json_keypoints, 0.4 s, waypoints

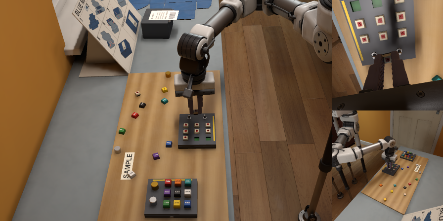R 602 -33 73, 0 0 -100, 100 5 0, 14. Base. Camera 570 855 885, 10 -73 -67, -99 -5 -9
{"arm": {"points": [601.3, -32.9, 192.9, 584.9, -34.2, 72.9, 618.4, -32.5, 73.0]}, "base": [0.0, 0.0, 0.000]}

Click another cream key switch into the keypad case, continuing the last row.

{"arm": {"points": [601.5, 45.9, 185.6, 591.1, 46.2, 65.7, 611.1, 45.9, 65.6]}, "base": [0.0, -0.2, 0.000]}
